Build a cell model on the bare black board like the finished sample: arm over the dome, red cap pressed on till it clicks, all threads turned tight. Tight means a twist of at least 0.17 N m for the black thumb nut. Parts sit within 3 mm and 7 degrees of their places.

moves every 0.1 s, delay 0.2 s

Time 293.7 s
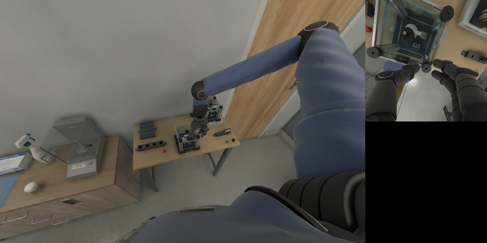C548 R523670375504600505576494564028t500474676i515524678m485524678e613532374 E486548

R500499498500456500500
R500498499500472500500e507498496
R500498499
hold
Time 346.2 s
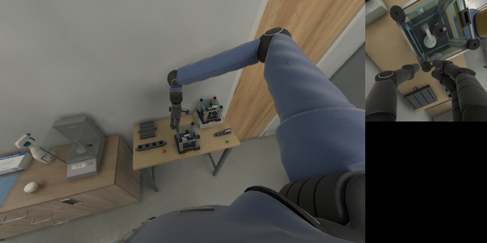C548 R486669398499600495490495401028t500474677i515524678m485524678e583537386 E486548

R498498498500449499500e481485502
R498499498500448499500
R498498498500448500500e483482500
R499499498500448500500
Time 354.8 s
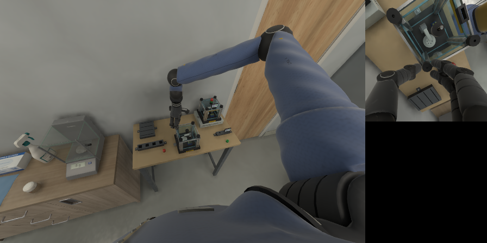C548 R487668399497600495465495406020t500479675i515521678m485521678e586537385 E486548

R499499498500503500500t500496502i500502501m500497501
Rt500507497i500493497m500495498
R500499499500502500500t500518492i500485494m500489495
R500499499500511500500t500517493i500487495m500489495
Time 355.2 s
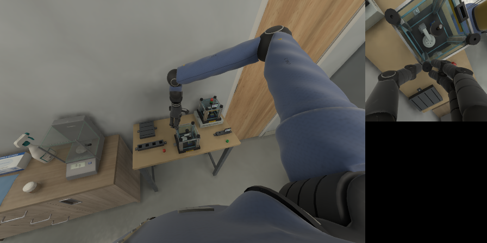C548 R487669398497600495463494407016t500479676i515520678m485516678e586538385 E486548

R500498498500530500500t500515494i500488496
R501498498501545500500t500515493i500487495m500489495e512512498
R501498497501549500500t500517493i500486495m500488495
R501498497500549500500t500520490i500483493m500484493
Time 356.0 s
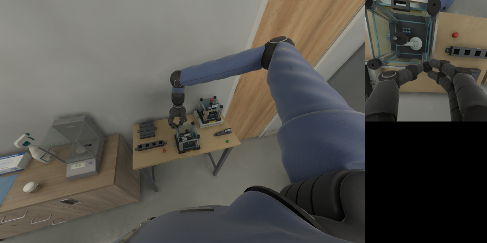C548 R488668398494600500401494491011t500482675i515517677m485515676e593545384 E486548

R499498496500548500500t500522490m500483493e501508501
R499498496500545500500e499505501
R499498497500530500500i500482492
hold
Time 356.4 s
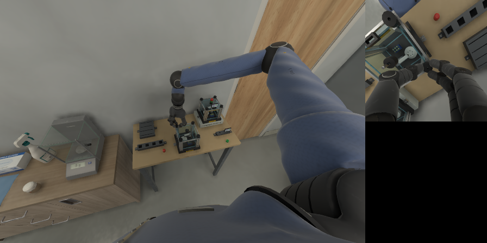C548 R488669397495600504417493556011t500483675i515517677m485515677e594551383 E486548

R500498498500503500500
hold
Ri500483493m500480491
R500498499500502500500
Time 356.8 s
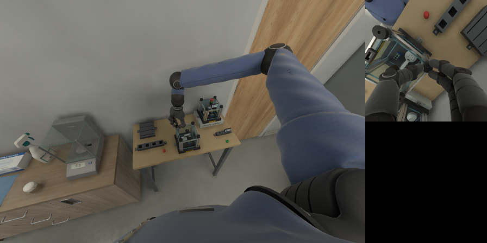C548 R488669397495600505423493564011t500483675i515516677m485516677e594551384 E486548

R499498498500514500500
R499498498500528499500
R499499498500535499500
R500499498500535500500t500521490i500486494m500477490
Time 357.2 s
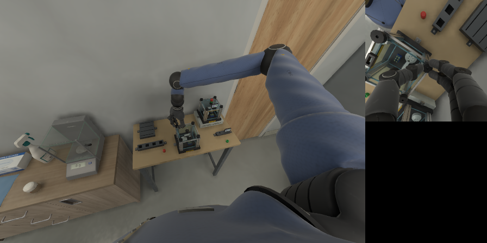C548 R487669397496600505437493577011t500483675i515514676m485518677e593553384 E486548

R501499499500524500500
Rt500522490i500488495m500473489
hold
hold
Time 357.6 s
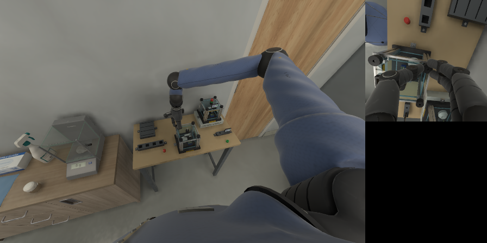C548 R487669397498600506465494594009t500484675i515511675m485519678e592555384 E486548

R503500500501483500500t500512495i500495498m500484494
R503500501501468500500t500501500i500499500m500498500
R503498501500472499500t500499500i500501500m500501500
R502496501500483499500t500498500i500501500m500503500
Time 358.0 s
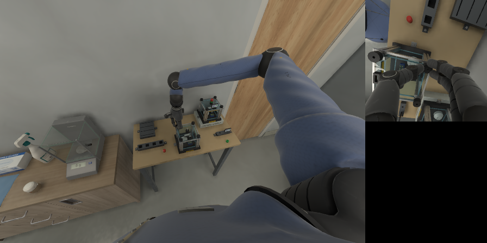C548 R487669397496600506445493583011t500483675i515513676m485519678e594555384 E486548

R501493500500491499500t500497500i500501499m500504500
R502489500500495500500t500493500i500508500m500507500
R503481499t500490500i500514500m500507499
R507476497t500492501i500513502m500505500
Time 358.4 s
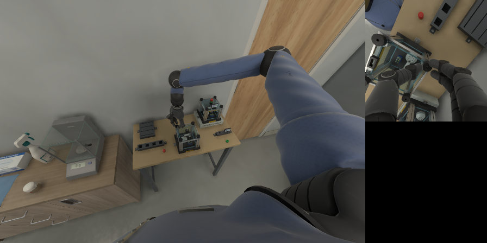C548 R488666397496600505432493573019t500479675i515517676m485524679e595553383 E486548

R519476496500502499500t500495501i500507501e515456494
R534481495500504499500m500501500e526459489
R548488494500506500500e546479481
R556499492500507500500e555500477
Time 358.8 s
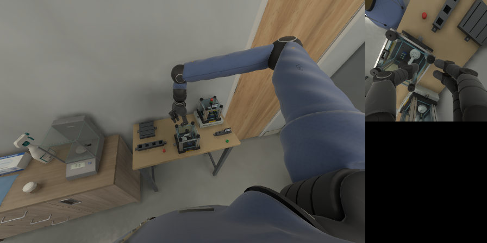C548 R496658396496600506433493574036t500471676i515528678m485529678e601540381 E486548

R557508492499507500500t500499500e553509475
R554511494499507500500e550509474
R552514494500506499500e546511474
R552514493500506499500e547510471
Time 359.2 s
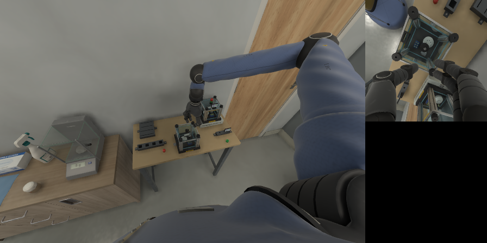C548 R519659394496600505441493581037t500470676i515528678m485529678e623541370 E486548

R552517492500506499500e545513469
R553519492500507500500e543512467
R552520493500507500500e541514466
R551520494500506500500e538513466
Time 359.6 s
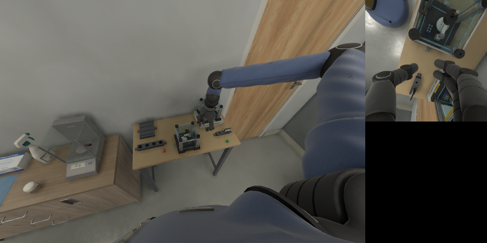C548 R542668391497600506449493586037t500469676i515528678m485529678e642546357 E486548

R551523493500506499500e536515466
R549523494501506500500e533510464
R548526493500506500500
R548527493500506499500
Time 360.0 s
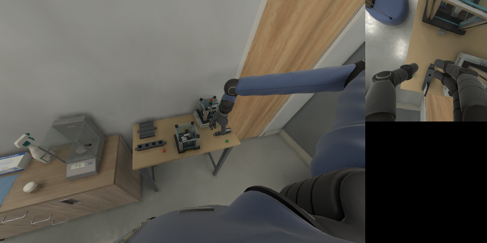C548 R563678389497600506457493590037t500469676i515528678m485529678e656551343 E486548

R545531494500506499500
R540533495501505500500
R528531496501503500500
R516525497501502500500
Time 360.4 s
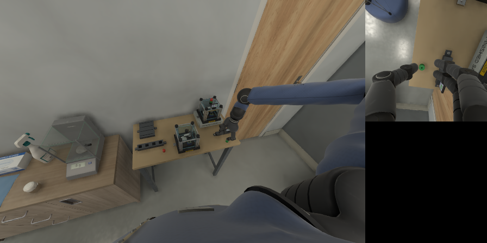C548 R582691387498600506464494593037t500469676i515528678m485529678e665556331 E486548

R504513498
hold
R499499498
hold
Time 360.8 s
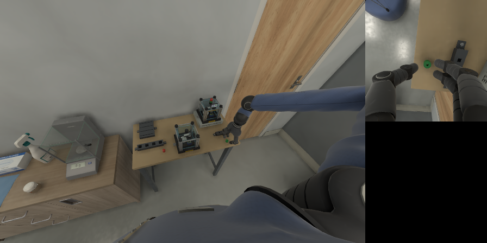C548 R586699387498600506466494594037t500469676i515528678m485529678e666558329 E486548

hold
hold
hold
hold
R499498500
